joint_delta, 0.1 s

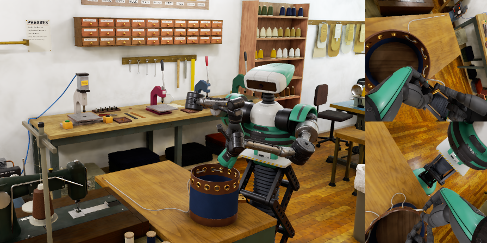R joints 110 17 -86 92 111 -102 -109, 418 9 1129, 50 3 -86, -85 -14 -50, 0, tips 15 37 124, 16 56 125, 7 45 63, -10 43 56, -22 42 51. L joints 79 23 -58 62 114 -108 41, 454 43 1114, -92 -28 -29, -40 52 75, 7, tips 15 -31 124, 16 -63 125, 6 -43 73, -10 -41 65, -22 -40 58. Torso joints 296. Base. Camera 1875 933 1708, -75 -61 -25, -64 77 2

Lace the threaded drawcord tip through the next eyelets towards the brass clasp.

R487536549503530517463500t501509497i501491497m500500500r499500501l501500500 L511517502509480504487501t500499500i500501500m500499501r500501501l500500500 B500500500
